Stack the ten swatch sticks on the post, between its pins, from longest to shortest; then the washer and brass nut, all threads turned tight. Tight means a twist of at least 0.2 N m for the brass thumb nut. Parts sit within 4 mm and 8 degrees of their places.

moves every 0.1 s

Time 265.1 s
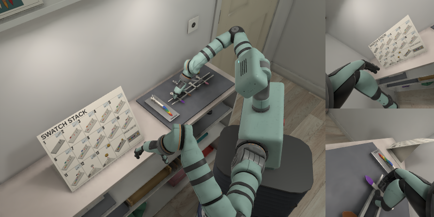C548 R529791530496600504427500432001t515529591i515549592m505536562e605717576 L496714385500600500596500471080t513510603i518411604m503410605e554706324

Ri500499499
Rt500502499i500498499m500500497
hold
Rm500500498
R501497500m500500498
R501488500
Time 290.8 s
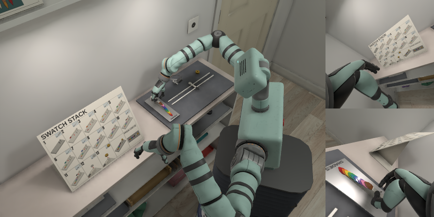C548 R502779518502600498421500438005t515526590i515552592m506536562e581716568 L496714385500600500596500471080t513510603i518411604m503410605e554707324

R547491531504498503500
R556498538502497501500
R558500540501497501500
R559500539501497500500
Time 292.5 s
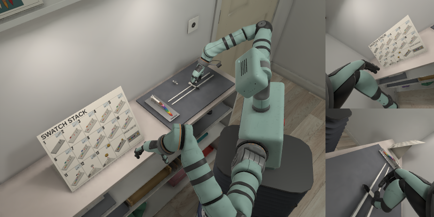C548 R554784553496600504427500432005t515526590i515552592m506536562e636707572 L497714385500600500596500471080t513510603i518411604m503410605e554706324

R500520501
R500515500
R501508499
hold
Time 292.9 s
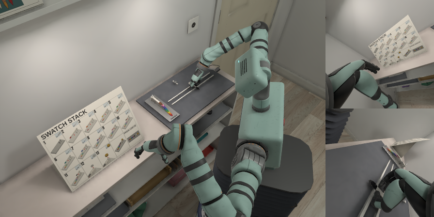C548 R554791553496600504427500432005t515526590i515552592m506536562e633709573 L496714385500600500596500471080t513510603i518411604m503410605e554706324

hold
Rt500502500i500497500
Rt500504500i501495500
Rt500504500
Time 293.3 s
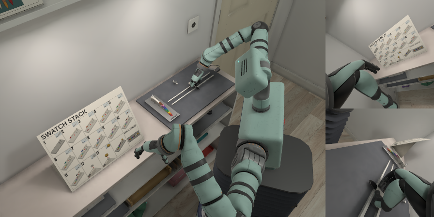C548 R554791553496600504427500432002t515528590i515549591m506536562e633709573 L496714385500600500596500471080t513510603i518411604m503410605e554706324

Rt500504500i501495500
Rt500498500i500499500
Rt500500499i500498499
Rm500500498
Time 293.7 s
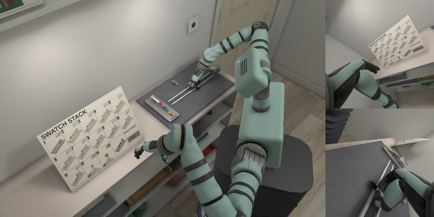C548 R554791553496600504427500432001t515529590i516548591m506536562e633709573 L496714385500600500596500471080t513510603i518411604m503410605e554706324

Rt500502499i500498499m500500497
hold
Rm500500498
Rm500500498
R501497500
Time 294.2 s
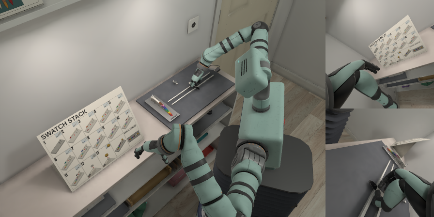C548 R554791553496600504427500432001t515529590i515548591m506537558e633709573 L496714385500600500596500471080t513510603i518411604m503410605e554706324

R501488500
R500478500
R497468498
R492463494
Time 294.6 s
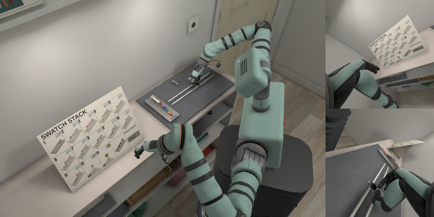C548 R553781553496600504427500432001t515529590i515547591m506537557e636707572 L497714385500600500596500471080t513510603i518411604m503410605e554706324

R479472485
R465485476499501499500
R458494473498501499500
R456498471e451512507
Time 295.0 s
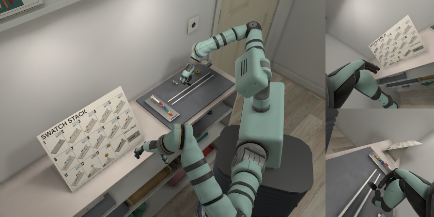C548 R537775543498600503426500433001t515529590i515547591m506537557e625710575 L496714385500600500596500471080t513510603i518411604m503410605e554706324

R457500470499500500500e448507502
R458499470499500500500e447508498
R457499470499500500500e449509495
R457500471499501500500e448509490
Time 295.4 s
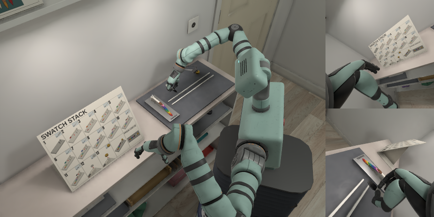C548 R518776530499600501426500432001t515529590i515547591m506537557e602713575 L496714385500600500596500471080t513510603i518411604m503410605e554706324

R458500472e450508486
R461500474499500500500e455507484
R468500478e463505484
R476500483
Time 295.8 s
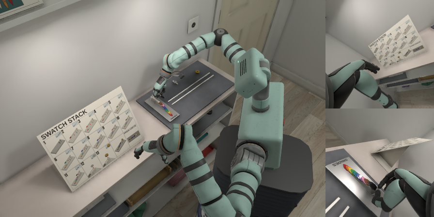C548 R501776520501600500426501433001t515529590i515547591m506537557e583716569 L496714385500600500596500471080t513510603i518411604m503410605e554707324

R487499491
R497499497
hold
hold
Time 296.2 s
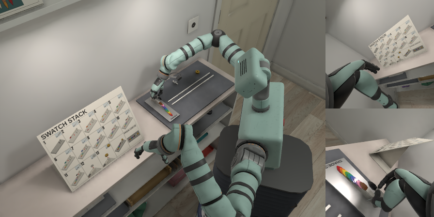C548 R499776518500600500426500433001t515529590i515547591m506537557e579716567 L496714385500600500596500471080t513510603i518411604m503410605e554707324

hold
hold
R500501500498502499500
R500503500497504497500
R501503500
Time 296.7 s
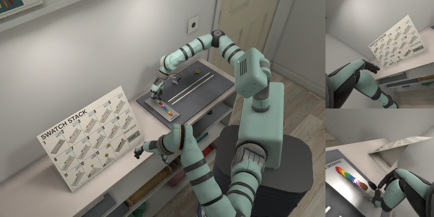C548 R499777518502600498424500435001t515529590i515547591m506537557e579717567 L496714385500600500596500471080t513510603i518411604m503410605e554707324

R502503500
R502503500
R501504500
R501504500
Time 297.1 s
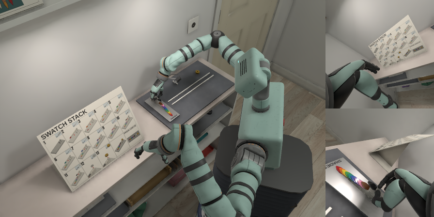C548 R499779518502600497424500435001t515529590i515547591m506537557e578718567 L496714385500600500596500471080t513510603i518411604m503410605e554707324

R501503500
R501501500
hold
hold
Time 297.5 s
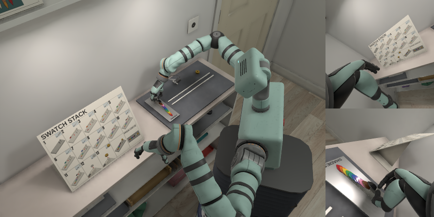C548 R499781518503600497424500435001t515529590i515547591m506537557e578719566 L496714385500600500596500471080t513510603i518411604m503410605e554707324

hold
hold
R501504500498500499500
R502509500497500498500
R501506501t500501500i500499500
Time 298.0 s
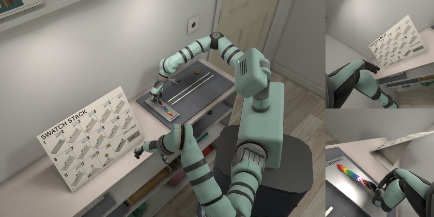C548 R499783518504600495424500435001t515529590i515547591m506537557e578720567 L496714385500600500596500471080t513510603i518411604m503410605e554707324

Rt500499500i500501500
R501499500t500498500i500502500
Rt500497500i500503500
Rt500498500i499504500m500500501
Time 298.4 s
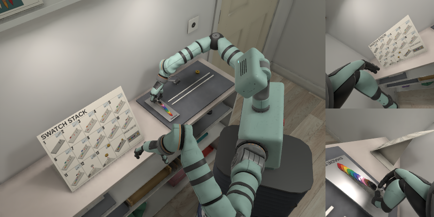C548 R499783518504600495424500435003t515527590i515549591m506537557e578721567 L496714385500600500596500471080t513510603i518411604m503410605e554707324

Rm500500503
Rm500500504
hold
hold
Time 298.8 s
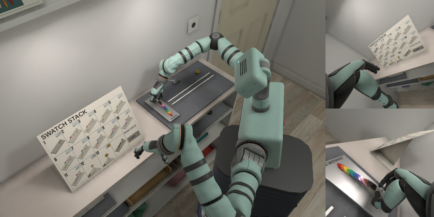C548 R499783518504600495424500435005t514526590i515552591m506536561e578721567 L496714385500600500596500471080t513510603i518411604m503410605e554707324

R503487501503500502500m500500501
R505477505505501504500t500499500i500502500
R514481520503503503500
R523490537501505501500t500497500i500503500
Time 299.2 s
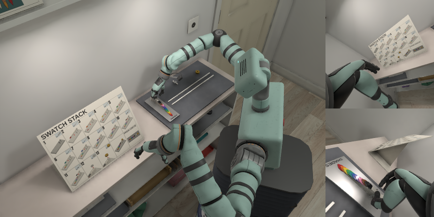C548 R501777522500600499422500437007t514526590i515554591m506536562e583717569 L496714384500600500596500471080t513510603i518411604m503410605e554707324

R529496548501506500500e539494516
R530498551500507500500t500497500i500503500e542494514
R530499552500507500500e541496511
R530500551500507499500t500497500i499503500
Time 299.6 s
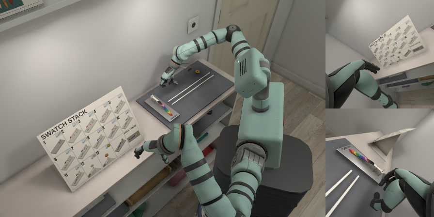C548 R514776544499600500416499445011t514523590i515557591m506536562e602714575 L496714385500600500596500471080t513510603i518411604m503410605e554707324

R528505546500507499500
R524510539500506500500
R517513529500504500500
R511512519501502499500
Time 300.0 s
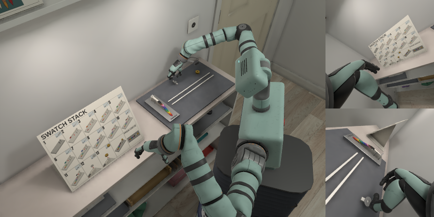C548 R525781561500600499412499453014t514521590i514558591m506536562e614714576 L497714385500600500596500471080t513510603i518411604m503410605e554706324

R506506509
R503501502
hold
hold
hold
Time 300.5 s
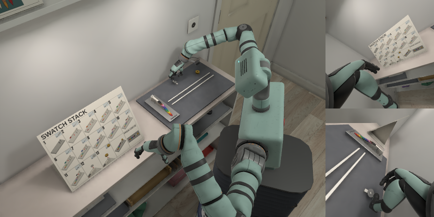C548 R526783563500600500412500453014t514520590i514559591m506536562e615715576 L496714385500600500596500471080t513510603i518411604m503410605e554706324

hold
hold
R500498499
R500498498
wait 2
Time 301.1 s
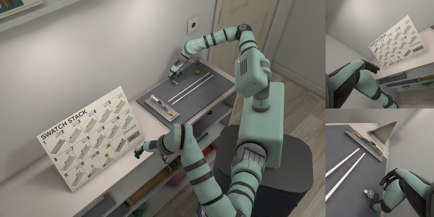C548 R526783563500600500412500453014t514520590i514559591m506536562e614715576 L496714385500600500596500471080t513510603i518411604m503410605e554706324

hold
R500509499
R500519498
R500520499
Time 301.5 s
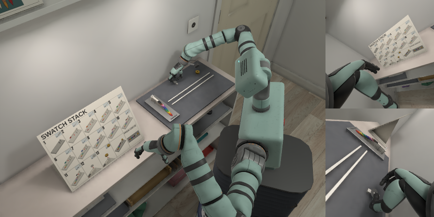C548 R526788562501600500412501453014t514520590i514559591m506536562e613716577 L496714385500600500596500471080t513510603i518411604m503410605e554706324

R500515500
R501508500
hold
hold
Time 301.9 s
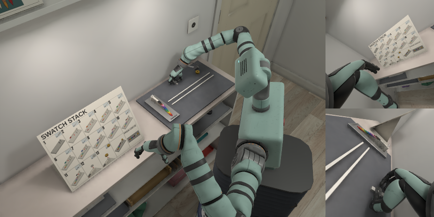C548 R525792562500600500412500453014t514520590i514559591m506536562e612718577 L496714385500600500596500471080t513510603i518411604m503410605e554706324

Rt500502500i500497500
Rt500504500i500495500
hold
Rt500504500i500495500
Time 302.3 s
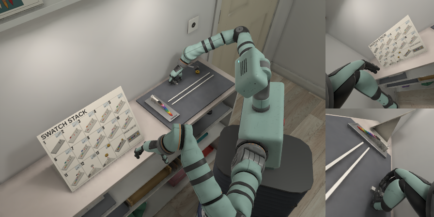C548 R525792562500600500412500453009t514524590i515554592m506536562e612718577 L496714385500600500596500471080t513510603i518411604m503410605e554706324

Ri500495500
Rt500498500i500499500
Rt500500499i500498498m500500499
Rm500500498
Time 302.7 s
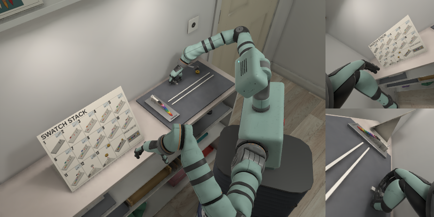C548 R525792562500600500412500453009t514523590i515552591m506536561e612718577 L496714385500600500596500471080t513510603i518411604m503410605e554706324

Rt500502499i500497499m500500497
hold
Rm500500498
Rm500500498
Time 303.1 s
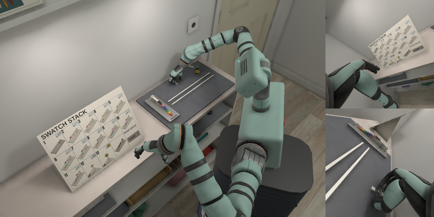C548 R525791562500600500412500453008t514524590i515553592m506536558e612718577 L496714385500600500596500471080t513510603i518411604m503410605e554706324

hold
R501497499
R501489499
R500478499
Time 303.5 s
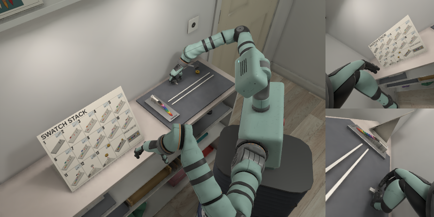C548 R525789562500600500412500453008t514524590i515553592m506536557e612717577 L496714385500600500596500471080t513510603i518411604m503410605e554706324

R499468498
R497463494
R487469483e490490497
R476479472e476496497
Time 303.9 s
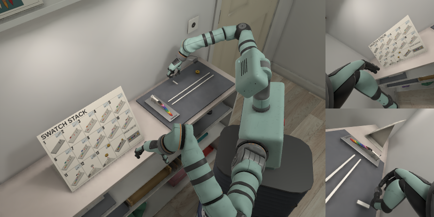C548 R521775557500600500412500453008t514524590i515553592m506536557e612713576 L497714385500600500596500471080t513510603i518411604m503410605e554706324

R470490465e467502496
R467497461499500501500e462503494
R467499460
R469499461
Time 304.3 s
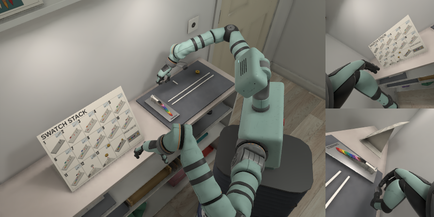C548 R506774541500600499412500453008t514524590i515553592m506536557e597714573 L496714385500600500596500471080t513510603i518411604m503410605e554706324

R470500462
R471500465
R477500471
R483500478
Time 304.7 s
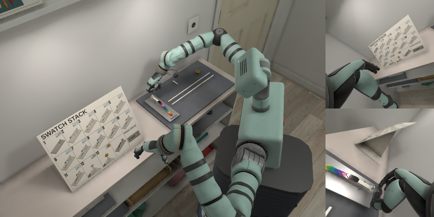C548 R494775527500600499412500453008t514524590i515553592m506536557e581715567 L496714385500600500596500471080t513510603i518411604m503410605e554706324

R492499489
R499498497
hold
hold
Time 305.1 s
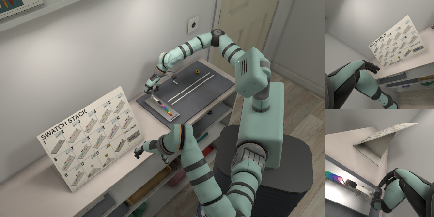C548 R492775525500600499412500453008t514524590i515553592m506536557e578715566 L496714385500600500596500471080t513510603i518411604m503410605e554706324

hold
R501499500
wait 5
R502499501
hold
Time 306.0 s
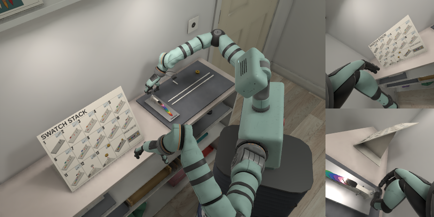C548 R493775525500600499412499453008t514524590i515553592m506536557e578715566 L496714385500600500596500471080t513510603i518411604m503410605e554706324

hold
R501498500
hold
R501501500
R501506500501501500500
R501508500
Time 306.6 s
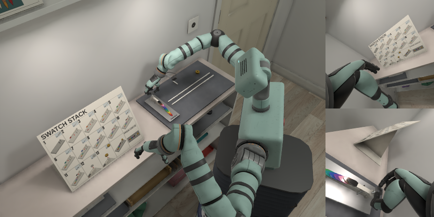C548 R492777525500600500411500454008t514524590i515553592m506536557e578716566 L496714385500600500596500471080t513510603i518411604m503410605e554706324

R501506500
R501503500
R501502500
R501502500
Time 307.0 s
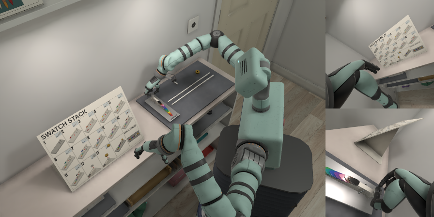C548 R492779525500600500411500454008t514524590i515553592m506536557e578717566 L496714385500600500596500471080t513510603i518411604m503410605e554706324

R502503500
R501503500
hold
hold
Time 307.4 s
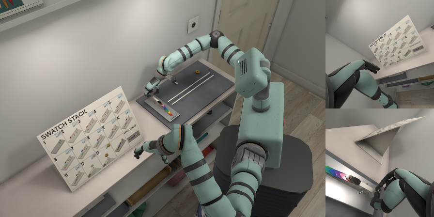C548 R492780525500600500411500454008t515524590i515553592m506536557e577718566 L496714385500600500596500471080t513510603i518411604m503410605e554706324

hold
hold
hold
R502503500e496501498
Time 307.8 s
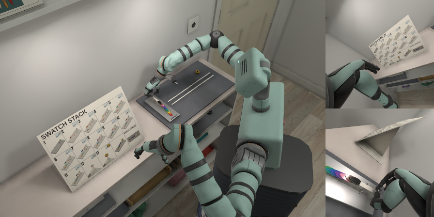C548 R492780525500600500411500454008t515524590i515553592m506536557e577717566 L496714385500600500596500471080t513510603i518411604m503410605e554706324

R502507500t499500500e498502499
R502504501500499500500t499500500i500499499e497503499
R501500501t500499500i500501500
Rt500499500i500502500
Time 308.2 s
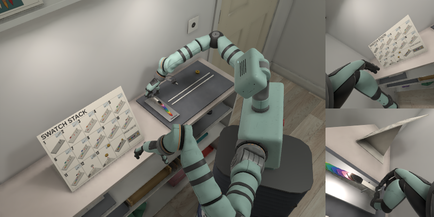C548 R492782525500600500412500453008t514524590i515553592m506536557e577718566 L496714385500600500596500471080t513510603i518411604m503410605e554707324

Rt500497500i500503500
R502499500i500504500m500500502
Rt500499500m500500503
Rm500500504
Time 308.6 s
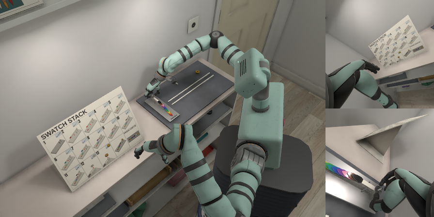C548 R493782525500600500412500453013t514521590i515557592m506536559e577718566 L496714385500600500596500471080t513510603i518411604m503410605e554707324

hold
hold
R501487500m500500501
R501475500
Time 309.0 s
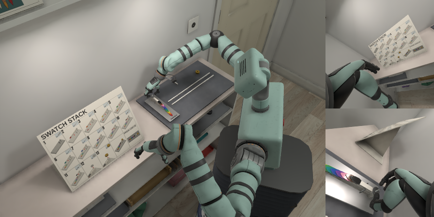C548 R492779525500600500412500453012t514522590i515557592m506536562e577717566 L496714385500600500596500471080t513510603i518411604m503410605e554707324

R502472500
R501476500
R501486500
R501494500
